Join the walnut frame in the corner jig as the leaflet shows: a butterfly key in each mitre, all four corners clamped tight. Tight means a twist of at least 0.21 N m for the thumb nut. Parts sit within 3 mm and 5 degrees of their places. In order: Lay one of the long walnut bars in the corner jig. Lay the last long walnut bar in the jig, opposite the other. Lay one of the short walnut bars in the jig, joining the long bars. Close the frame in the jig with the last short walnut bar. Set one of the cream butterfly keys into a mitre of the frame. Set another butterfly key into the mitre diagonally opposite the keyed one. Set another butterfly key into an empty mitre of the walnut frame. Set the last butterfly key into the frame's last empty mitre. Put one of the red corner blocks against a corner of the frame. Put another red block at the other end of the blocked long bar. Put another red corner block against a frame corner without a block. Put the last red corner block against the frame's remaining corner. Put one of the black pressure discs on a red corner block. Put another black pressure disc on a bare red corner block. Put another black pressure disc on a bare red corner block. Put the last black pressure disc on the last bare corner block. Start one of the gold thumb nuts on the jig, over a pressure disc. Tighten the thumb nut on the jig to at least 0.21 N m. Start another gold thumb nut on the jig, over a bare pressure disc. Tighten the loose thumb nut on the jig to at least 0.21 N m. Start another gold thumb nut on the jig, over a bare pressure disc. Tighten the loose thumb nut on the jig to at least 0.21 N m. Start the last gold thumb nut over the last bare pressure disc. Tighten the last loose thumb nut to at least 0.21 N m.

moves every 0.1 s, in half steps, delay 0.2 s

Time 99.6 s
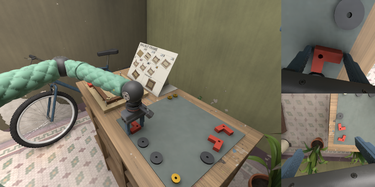C533 R581514312500600500423500564110e576515199 L491628365500600500422500438069e385570432

L498498501499500498460
L498498499
L498498499500500500490
L498498499500500500490
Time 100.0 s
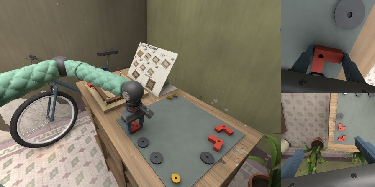C533 R581514312500600500423500564110e576515199 L491628365500600500422500438055e384571432

L498498501500500500490
hold
hold
hold
hold
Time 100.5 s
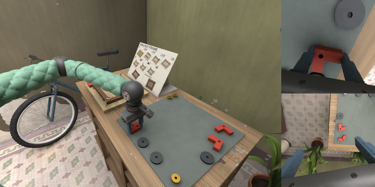C533 R581514312500600500423500564110e576515199 L491628365500600500422500438055e385570432

hold
L496480499e506490498
L492460502e499476502
L485442512500504500500
L473438522500510500500
L462438535500528500500
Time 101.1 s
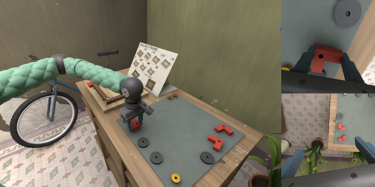C533 R581514312500600500423500564110e576515199 L490622366500600500421500439055e383566433

L450452545500550500500
L440466554500566500500
L433474560500574500500
L430484563500576500500
